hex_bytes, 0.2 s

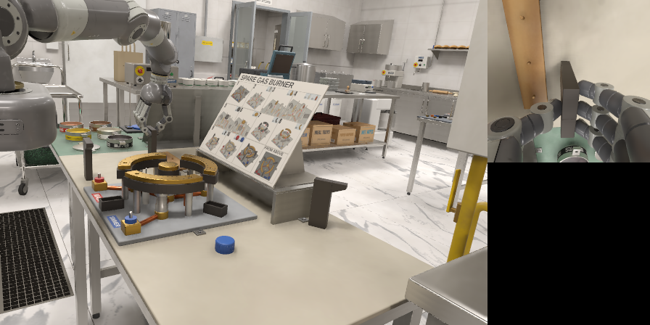R -322 279 1391, -15 99 7, -86 -9 -51, 14, tips 0 -19 175, 30 18 178, 0 18 178, -30 18 178. Base. Camera 405, 2 27 96, 100 -8 0

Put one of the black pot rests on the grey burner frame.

83A83D6EF801805837FF1800800800800800800800800800800800800800800800
